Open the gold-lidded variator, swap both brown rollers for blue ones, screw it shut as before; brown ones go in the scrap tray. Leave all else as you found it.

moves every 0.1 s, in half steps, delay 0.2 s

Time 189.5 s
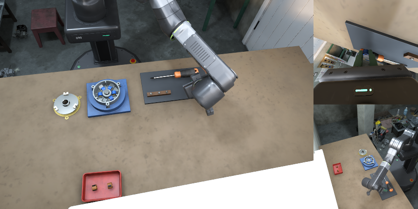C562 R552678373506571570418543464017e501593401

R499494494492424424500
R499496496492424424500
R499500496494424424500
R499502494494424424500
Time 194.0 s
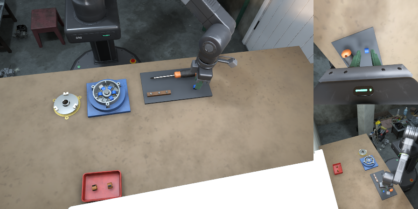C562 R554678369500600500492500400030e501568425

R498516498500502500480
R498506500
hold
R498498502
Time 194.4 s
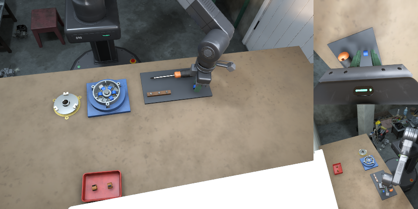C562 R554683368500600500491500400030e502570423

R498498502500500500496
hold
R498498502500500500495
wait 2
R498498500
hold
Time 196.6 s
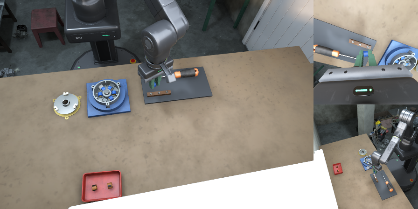C562 R506667358500600500413500450014e475551423

R367494473500572502500
R380502477500566502500
R397508479500556502500
R423516484498542502500
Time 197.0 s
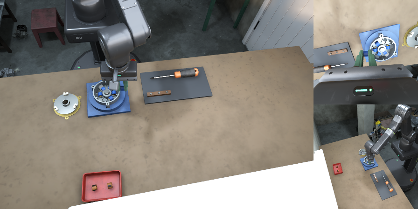C562 R478665351501600500400501501014e461547420

R449520491498530500500
R473520498500520500500
R488516501500512500500
hold
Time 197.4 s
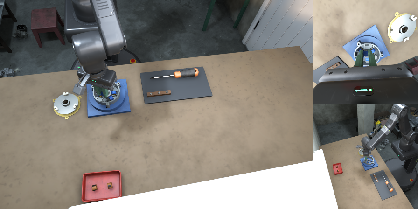C562 R463669348500600500405500530014e455547416

hold
hold
R500500500
hold
R500498502500502500500
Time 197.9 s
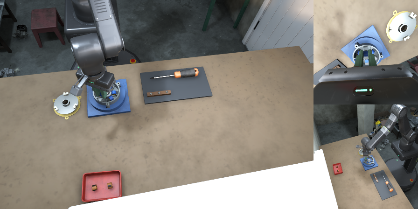C562 R463671348500600500406500534014e454548415

hold
hold
hold
hold
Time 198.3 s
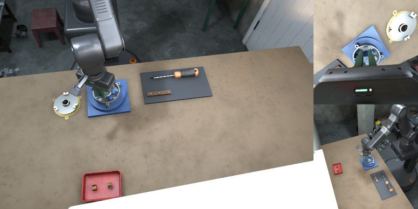C562 R463671348500600500406500534014e454548415

hold
R498500500
R498504500500498500500
R498508500
R500510502
R500510502
R500510502
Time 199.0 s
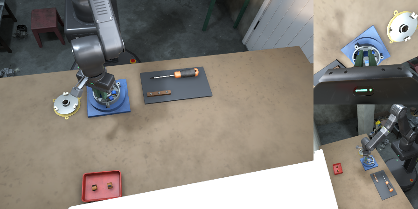C562 R463672348500600501406500534014e455549414

R498510500
R498510502
R498510502
R498510502
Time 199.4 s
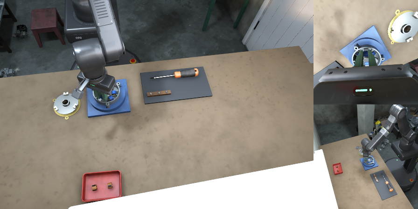C562 R463675348500600500406500534014e455550413

R498510500
R500510500
R500510502
R498510502
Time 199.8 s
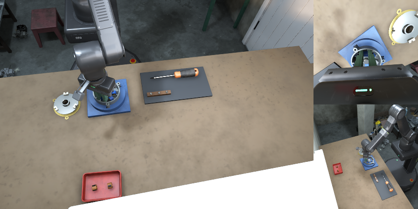C562 R463677348500600500406500534014e456551411

R498508502
R498504502
hold
hold
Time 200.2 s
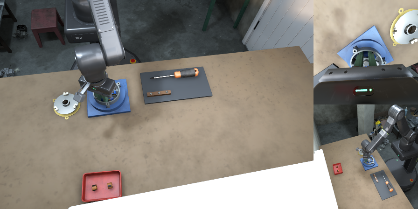C562 R463679348500600500406500534014e456552410

R500500502500500500510
R500500502500500500503
hold
hold
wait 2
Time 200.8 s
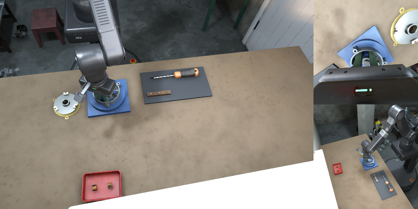C562 R463679348500600500406500534017e456552410

hold
hold
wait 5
R500486502
R500472502
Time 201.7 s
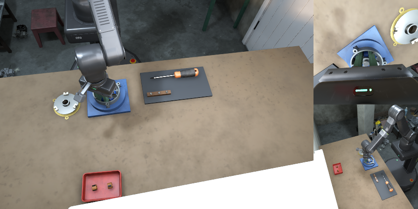C562 R463679348500600500406500534017e456552410

R500460502
R494456501500502500520
R469462500500512500500
R438474499500526500500
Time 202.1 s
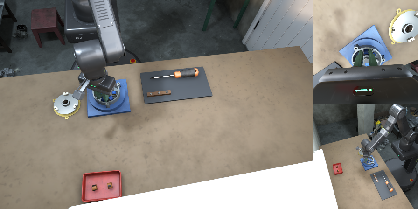C562 R463673348500600500406500534017e455549414

R407494497500538500500
R389512495500544500500
R389524497500542500500
R402530499500538500500
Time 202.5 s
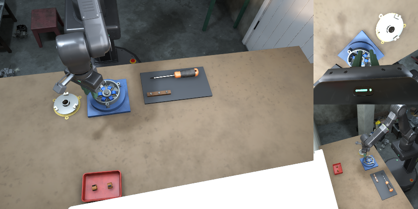C562 R451669348500600500413500549034e449547415

R428530499498530502500
R453528500498522502500
R476522501500514500500
R488516503500508500500
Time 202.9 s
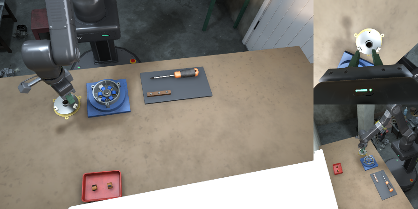C562 R430675346501600500430500572037e440549409

R496506501
hold
hold
hold
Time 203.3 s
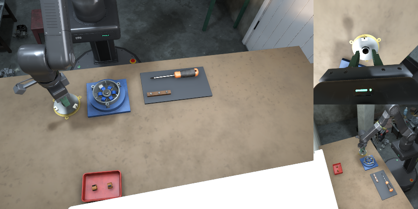C562 R427679346500600500435500576037e438551407

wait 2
R500510502
R500522502
R500522502
R500514502500502500496
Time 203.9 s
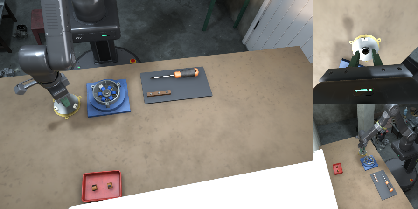C562 R427681346500600500435500576037e438551406

R500506502
hold
hold
R500498502500500500496
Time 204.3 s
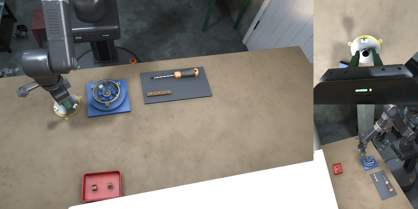C562 R427684346500600500436500577034e438553404

hold
R500498502500500500496
hold
R500500502498500500496
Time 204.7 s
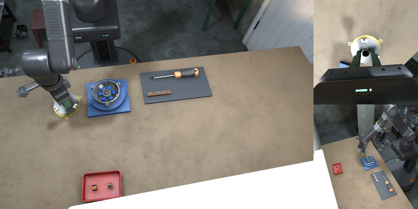C562 R427684346500600500436500577028e438553404

hold
R500500502500500500500
hold
hold
